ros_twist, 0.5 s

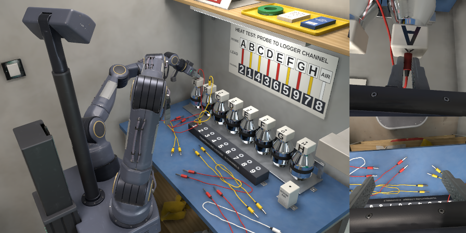R 307 33 346, 0 0 -100, 0 100 0, 110. L 790 432 228, 76 -1 -65, 1 100 1, 12. Base. Camera -215 -931 1030, 44 72 -54, 83 -55 -5

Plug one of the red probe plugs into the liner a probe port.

right_twist: {linear: {x: -0.001, y: -0.001, z: 0.000}, angular: {x: 0.00, y: 0.00, z: 0.00}}
right_gripper: {position: 0.110}
left_twist: {linear: {x: -0.002, y: 0.001, z: -0.014}, angular: {x: 0.00, y: 0.00, z: 0.00}}
left_gripper: {position: 0.000}
cmd_vel: {linear: {x: 0.000, y: 0.000}, angular: {z: 0.000}}
